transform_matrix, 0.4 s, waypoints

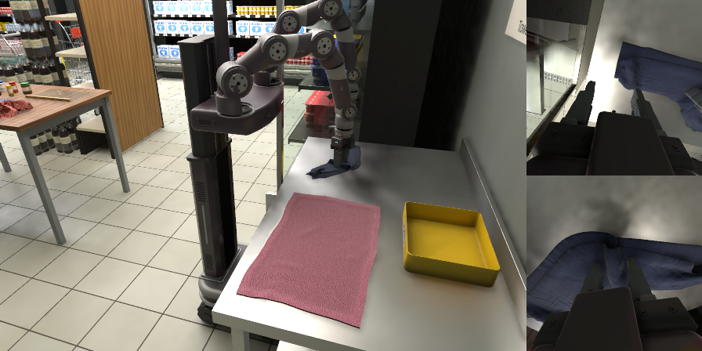R 404 55 876, 0 0 -100, -43 -90 0, 40. L 398 277 962, 1 0 -100, 15 -99 0, 59. Base. Camera 521 -1278 1533, -28 83 -48, 95 31 -2
right matrix: 0.902 -0.432 0.001 0.404 -0.432 -0.902 0.003 0.055 0.000 -0.003 -1.000 0.876; gripper: 0.040
left matrix: 0.989 0.145 0.007 0.398 0.145 -0.989 -0.002 0.277 0.006 0.002 -1.000 0.962; gripper: 0.059
base: 0.000 0.000 0.000

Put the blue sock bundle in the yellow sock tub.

right matrix: 0.901 -0.434 -0.001 0.407 -0.434 -0.901 0.004 0.053 -0.003 -0.003 -1.000 0.873; gripper: 0.020
left matrix: 0.991 0.136 0.007 0.397 0.136 -0.991 -0.001 0.278 0.007 0.002 -1.000 0.963
